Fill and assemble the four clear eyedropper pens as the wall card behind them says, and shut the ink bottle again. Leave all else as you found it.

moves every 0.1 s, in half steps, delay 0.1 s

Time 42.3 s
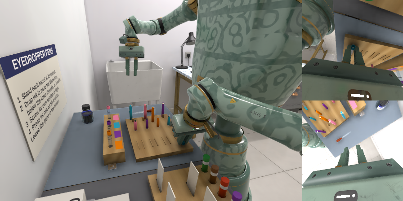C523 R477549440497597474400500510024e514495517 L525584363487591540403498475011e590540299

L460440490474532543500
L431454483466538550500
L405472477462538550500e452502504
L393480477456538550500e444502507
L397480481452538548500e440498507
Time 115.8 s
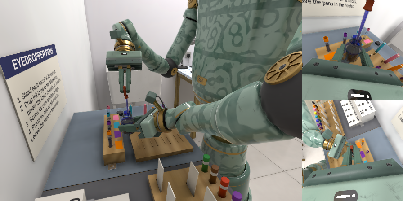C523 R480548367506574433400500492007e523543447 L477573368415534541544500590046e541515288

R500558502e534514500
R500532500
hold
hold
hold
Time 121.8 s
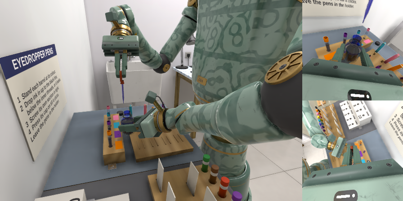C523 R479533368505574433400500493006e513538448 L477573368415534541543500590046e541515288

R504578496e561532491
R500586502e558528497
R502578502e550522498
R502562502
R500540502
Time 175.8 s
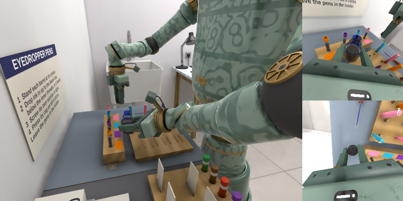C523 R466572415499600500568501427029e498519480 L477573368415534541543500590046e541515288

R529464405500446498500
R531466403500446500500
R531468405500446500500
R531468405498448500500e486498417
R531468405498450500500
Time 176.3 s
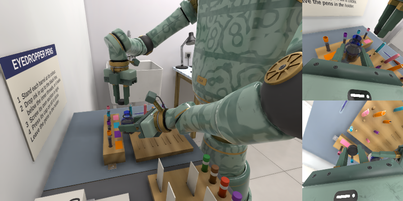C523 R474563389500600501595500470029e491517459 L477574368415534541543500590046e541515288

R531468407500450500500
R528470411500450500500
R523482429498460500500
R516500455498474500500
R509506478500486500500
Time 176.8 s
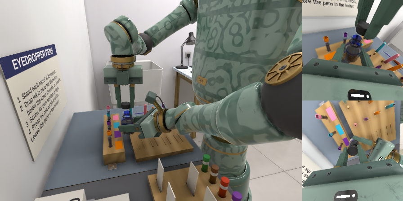C523 R480558369500600500600500507029e490514441 L477574368415534541543500590046e541515288

R502504494500496500500
hold
hold
hold
R500504500
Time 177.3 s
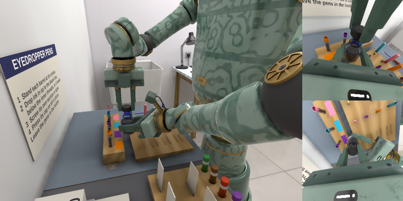C523 R480559368500600500599500511029e491515438 L477573368415534541543500590046e541515288

R500508502
R502510502
R502510502
R500510500
R500510500
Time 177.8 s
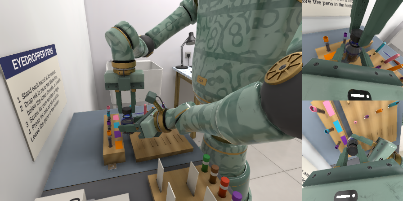C523 R480561368500600501599500511029e492517438 L477573368415534541543500590046e541515288

hold
hold
hold
R500504500500538502500e504506500
R500506500500580502500
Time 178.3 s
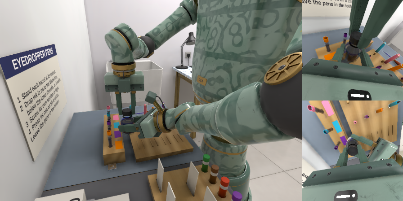C523 R481562368501600500600499500029e492517438 L477574368415534541543500590046e541515288

R500506500500602504500
R498504500500614504500
R498504502500618504500e500500504
R498504502500618504500
R498504502500620504500
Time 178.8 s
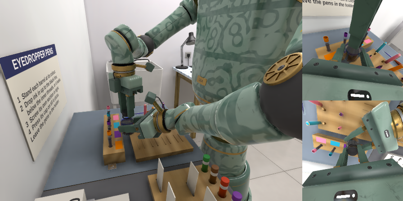C523 R481563368501600500550500413029e491516439 L477574368415534541543500590046e541515288

R498504502500618504500
R498504502500620504500
R498504502500620502500e498498502
R496504502500620502500
R496504502500618504500
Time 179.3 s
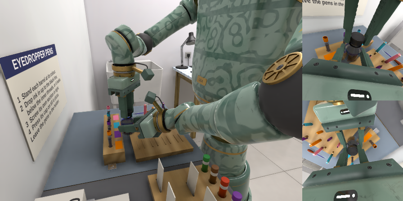C523 R481563367501600500444500417029e490514439 L477574368416535541544501590046e540515288

R496504502500620504500
R498504502500618504500e498498504
R498504502500618504500
R498504502498618504500
R496504504500620504500
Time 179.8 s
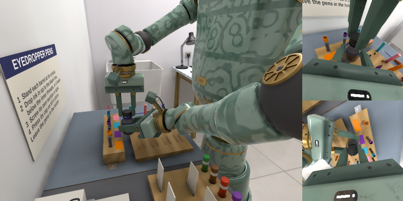C523 R481563367501600500400501502029e488512439 L477574368415534541544501590046e541516288

R496504504500620504500e498496504
R498504504500620504500
R498504504500620504500
R498504504500618504500
R498504502500614504500e498496500
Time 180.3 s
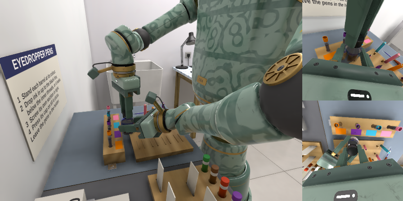C523 R480563368500600500469500595029e487509440 L477574368416534541544500590046e541515288

R500504502500596502500
R500504502500576502500
R500502502500566502500
R500502502500560502500
R500502500500542500500
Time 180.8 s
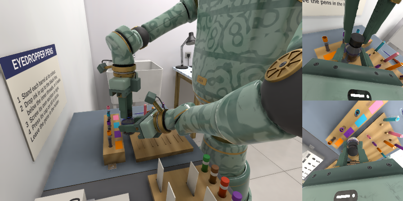C523 R480563368499600500531500595030e486508440 L477574368417535543546500589045e540515287

hold
hold
hold
L500496500500496500523
hold
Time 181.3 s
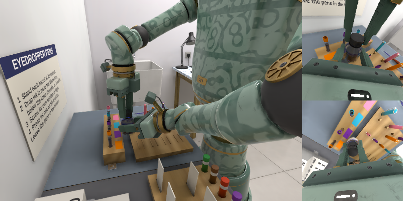C523 R480563368499600501541500591029e486507440 L477574368416535543545500589045e541515287

hold
hold
L512496495
L533488484
R502482500500504500500 L547482476
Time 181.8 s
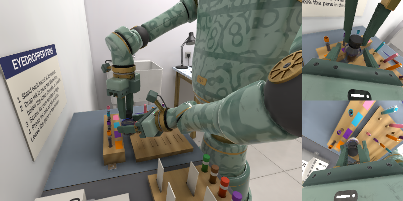C523 R480564368500600500543500590029e486507440 L480572366416535541544500590068e543514285

R502454500500510500500 L549482476
R492432508500514500500 L537486484
R475422521500520500500 L516492493
R452438538500524500500e480462535
R431470555500522500500
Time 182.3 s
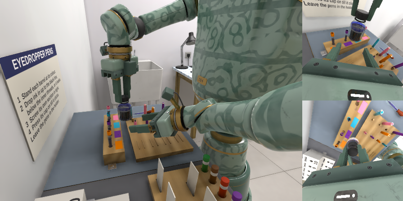C523 R475548372499600500557500582029e481497444 L488569363416535541544500590068e548513280

R417492566500520500500
R415496568500520500500
R417498566500520500500
R417498566500520502500
R417498566500522502500
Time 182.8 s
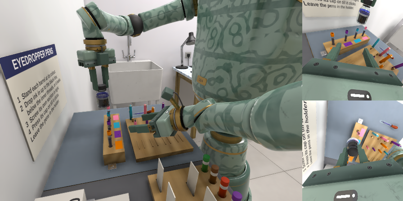C523 R452547390500600500571500570029e479495457 L488569363416535541544500590068e548513280

R417498568500522500500e501500522
R423514564500522500500
R431540555500524502500
R452568538500524502500
R477590517500522502500
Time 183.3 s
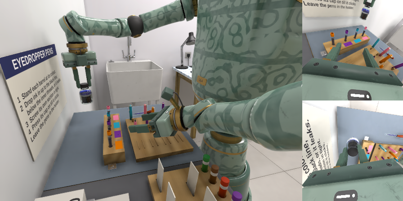C523 R432556406500600500585500552029e480498459 L488569363416535541544500590068e548513280

R494592504500518502500
R502576500500514502500
R504556498500508502500
R502538498
R502522498
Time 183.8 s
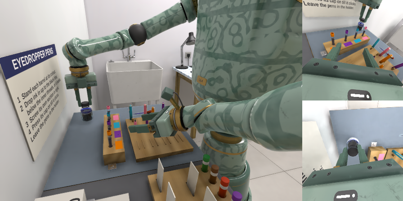C523 R431575406500600500591501542029e484506455 L488569363416535541544500590068e548513280

R502508498
hold
hold
hold
hold
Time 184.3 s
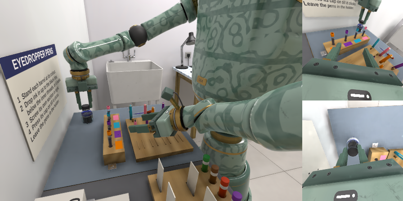C523 R431576406499600500590501543029e484506454 L488569363416535541544500590068e548513280

hold
R502500500500500500515 L500500500500500500460
L500500500500500500460
L500498500500500500477
hold
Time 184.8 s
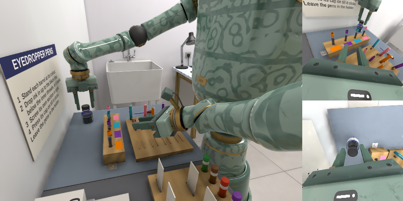C523 R431576406499600500590501543044e484506454 L488569363416535541544500590028e548513280

R500494502 L498500498500498500500
R500472500 L485502485500490500500
R502450500500492500500 L465504472500482500500
R506446498500456500500 L450504460500476500500
R516456497502416498500 L444504453500472500500e491506512
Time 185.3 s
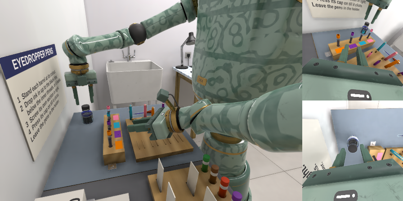C523 R432567406499600500583501555044e483503458 L480570357411535531532500595025e548514281

R532474494502400498500 L452504460500474500500e489506512
R549490488500396500500 L465502470500482502500
R559500489500394498500 L483502483500490502500
R563500489502396498500 L496500496500496500500
R561500487502396498500
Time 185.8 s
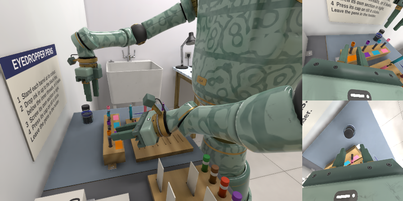C523 R445564403499600500500500600044e484505464 L473571350408534518519500598025e547515283

R559502487502396498500
R559502487500396498500
R561500487500396500500
R561500489500398500500
R559500489502398498500
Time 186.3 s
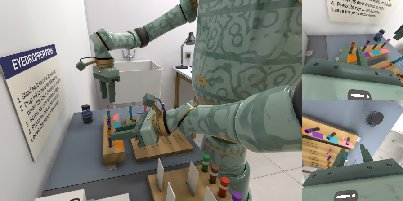C523 R461564400499600500416499554044e487509468 L473571350408534518519500598025e546515283

R559500487502396498500
R559500487500396498500
R561500489500394498500
R561500487502396500500e510520494
R559500487502396500500e512522491
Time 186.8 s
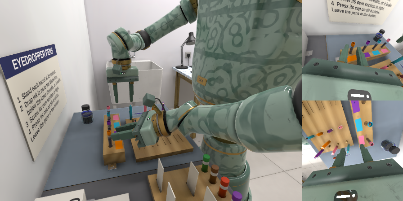C523 R477564397499600500409499459044e489513468 L473571350408534518519500598025e546515283

R559500487500394498500
R559500489500396498500
R559500487500396500500
R559500487502396500500e511518485
R559500489502396500500e511520483
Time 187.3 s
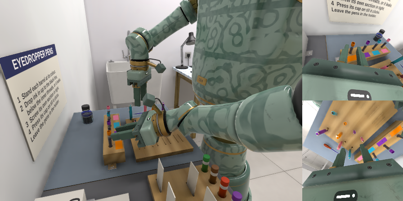C523 R491564393499600500476500403044e491516466 L472571350408534518519500598025e546515283

R559500487500396498500e511520483
R557504489500396498500e513522483
R542516492500396500500e521526487
R528532495502398500500e528532493
R514544499502402498500e534536500
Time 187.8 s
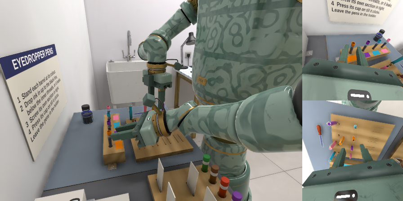C523 R506568390499600500575501434044e497524461 L472571350408534518519500598025e546515283

R504546500500412498500
R500528500498446500500
R500508500
hold
R500498500500500500500
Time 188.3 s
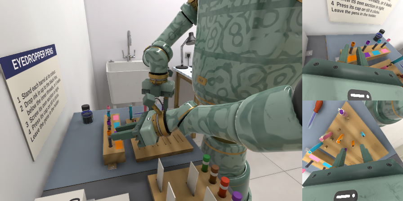C523 R506574390500600500595500470044e501528462 L473571350408534518519500598025e546515283

hold
hold
hold
R502520502500500500478 L490504502
R504542504 L478508501
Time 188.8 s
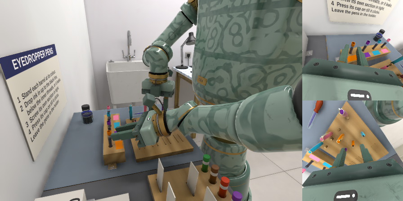C523 R506576390500600500595500470024e502529462 L472571350408534518519500598025e546515284

R504548504 L476508503
R502540502 L480506505
R502524500 L488504503
hold
R500500500
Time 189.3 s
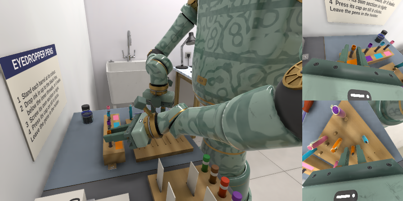C523 R507585391500600500595500470022e506532463 L467573351408534518519500598025e544516286

hold
hold
hold
hold
hold
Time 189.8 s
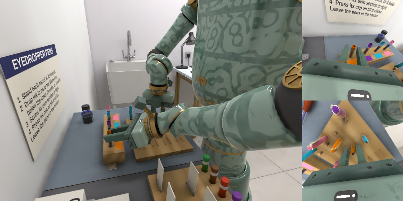C523 R507585391500600500595500470022e506532463 L467573351408534518519500598025e544516286

hold
R502500500500500500478 L500500500500500500476
hold
hold
hold
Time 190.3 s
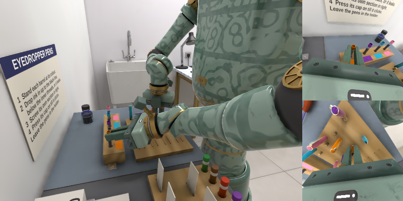C523 R507585391500600500595500470009e506532463 L467573351408534518519500598011e544516286

hold
hold
R500486500
R500462500
R498442500e478482495
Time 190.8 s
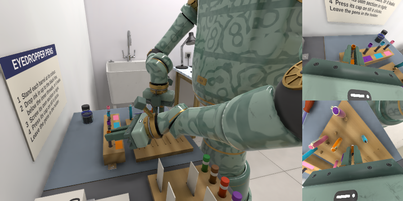C523 R507581391500600500595500470009e504531463 L467573351408534518519500598011e544516286

R496434498
R479440487500496500500
R443456471502492500500
R420468458502490500500
R414470452500490500500e478478451
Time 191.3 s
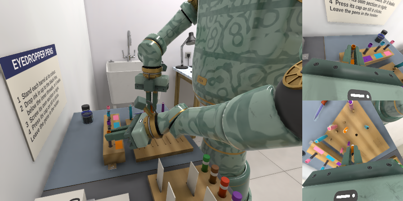C523 R496567385500600501597500475009e495523456 L467573351408534518519500598011e544516286

R421470446498490500500
R427472438498492502500
R433470427498492502500
R444470419500490502500
R452472418500490502500
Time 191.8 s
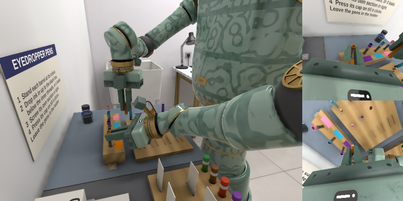C523 R476559367501600501599499483009e491515437 L467573351408534518519500598011e544516286

R456474420498490502500
R467486434
R480504461498496504500
R491520482
R496528494 L502500500498500500500
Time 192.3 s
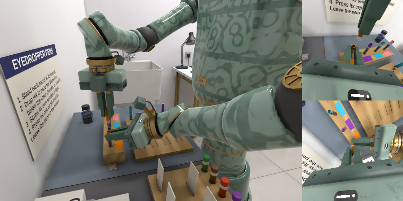C523 R469558353500600500599500489009e493509421 L467573351408534518519499598011e544516286

R500524500500500500500
R502512502
hold
R500500500
hold
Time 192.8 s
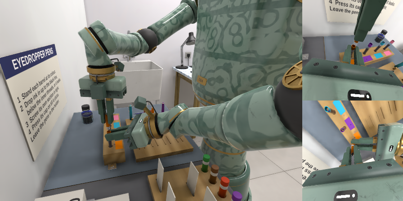C523 R469561353500600500599500489009e494510420 L467573351408534518519500598011e544516286

hold
hold
R502502498
R502504496
R502506496
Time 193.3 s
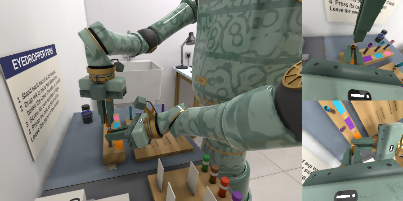C523 R469562352500600500599500489009e495510420 L467573351408534518519500598011e544516286

R502506498
R500506500
R500506500
hold
hold
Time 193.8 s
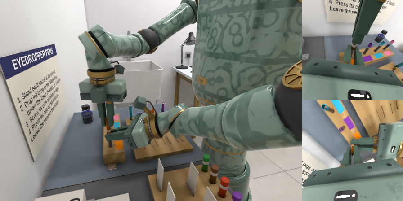C523 R469563352500600500599500489009e495510419 L467573351408534518519500598011e544516286

R500500500
hold
R500500500500508500500
R500500500500550500500
R500500500498594502500
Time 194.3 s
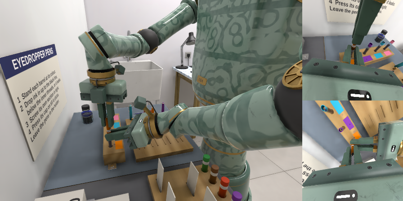C523 R469563352500600501596500473009e495510419 L467573351408534518519500598011e544516286

R500500500498612502500
R500500500500618500500
R500500500500618500500
R500500500500616502500
R500500500500618502500
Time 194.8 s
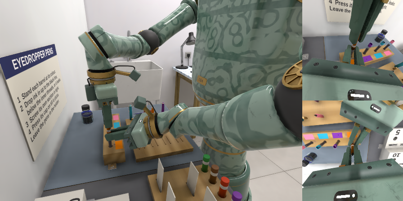C523 R469563352500600500531500405009e496511419 L467573351408534518519500598011e544516286

R498500500500618502500
R498500500498618502500
R498500502498618502500
R500500502500618500500
R500500502500618500500e510510494
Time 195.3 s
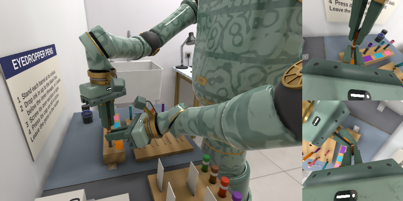C523 R469563352500600500420500440009e497512418 L467573351408534518519500598011e543516286

R500500502500618500500
R500500502500618500500
R500500502500616500500
R502500502500616500500
R502500502500618500500
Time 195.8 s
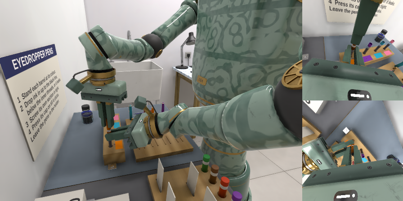C523 R469564352500600500411500545009e500515417 L467573351408534518519501598011e544516286

R502500502500618500500
R502500502500618500500
R502500500500618500500
R502500500500618500500
R504500500500620500500
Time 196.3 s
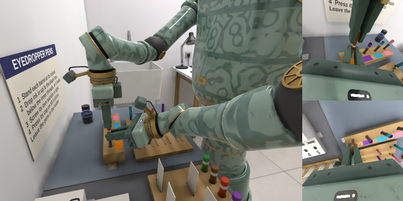C523 R469564352500600500502500600009e503517415 L467573351408534518519500598011e544516286

R504500500500618500500
R504500500500608500500
R504500500498568500500
hold
hold
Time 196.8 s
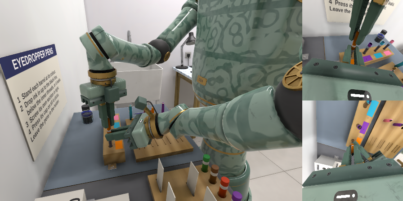C523 R469564352499600500570501571009e506519414 L467573351408534518519500598011e544516286

R502500498
hold
hold
R502500498500450498510e488494507
R502500498500400498508
